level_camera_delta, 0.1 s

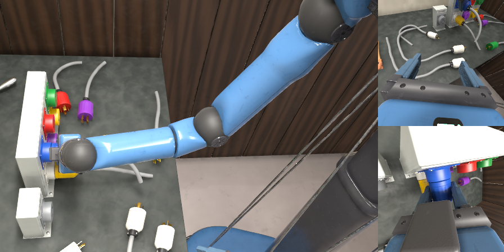R -198 947 604, -34 78 52, -11 -58 80, 49. L 156 919 296, -78 50 37, 46 7 89, 94. Base. Camera 1909, 12 78 61, 99 -16 0

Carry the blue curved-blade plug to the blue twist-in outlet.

R500499499482499498489 L500500500
